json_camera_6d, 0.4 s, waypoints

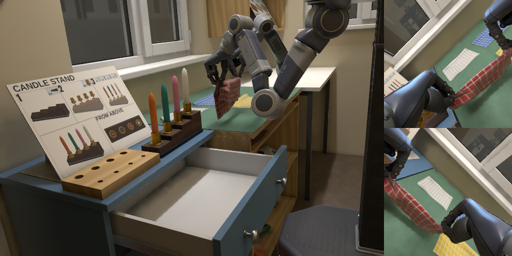R 199 -235 1402, 7 95 29, -94 -4 35, 0, tips 12 36 123, 23 45 124, 7 47 124, -10 43 56, -22 42 51. L 103 -176 1234, 7 95 29, 79 12 -60, 0, tips 17 -39 123, 25 -51 126, 5 -47 123, -10 -43 56, -22 -42 51. Base. Camera 1121, -8 -95 -29
{"right": {"position": [0.199, -0.235, 1.402], "rotation": [-0.341, 0.295, -0.893, -0.938, -0.040, 0.345], "gripper": 0.000, "thumb": [0.012, 0.036, 0.123], "index": [0.023, 0.045, 0.124], "middle": [0.007, 0.047, 0.124], "ring": [-0.010, 0.043, 0.056], "little": [-0.022, 0.042, 0.051]}, "left": {"position": [0.103, -0.176, 1.234], "rotation": [0.610, -0.275, 0.744, 0.789, 0.122, -0.602], "gripper": 0.000, "thumb": [0.017, -0.039, 0.123], "index": [0.025, -0.051, 0.126], "middle": [0.005, -0.047, 0.123], "ring": [-0.010, -0.043, 0.056], "little": [-0.022, -0.042, 0.051]}, "base": [0.000, 0.000, 0.000]}

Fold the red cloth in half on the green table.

{"right": {"position": [0.200, -0.235, 1.402], "rotation": [-0.341, 0.295, -0.893, -0.937, -0.037, 0.346], "gripper": 0.000, "thumb": [0.018, 0.065, 0.110], "index": [0.018, 0.033, 0.118], "middle": [0.004, 0.035, 0.117], "ring": [-0.010, 0.044, 0.056], "little": [-0.021, 0.041, 0.051]}, "left": {"position": [0.103, -0.176, 1.233], "rotation": [0.609, -0.274, 0.745, 0.790, 0.122, -0.601], "gripper": 0.000, "thumb": [0.019, -0.067, 0.110], "index": [0.018, -0.033, 0.118], "middle": [0.005, -0.037, 0.118], "ring": [-0.010, -0.043, 0.055], "little": [-0.021, -0.042, 0.051]}, "base": [-0.054, 0.002, 0.000]}
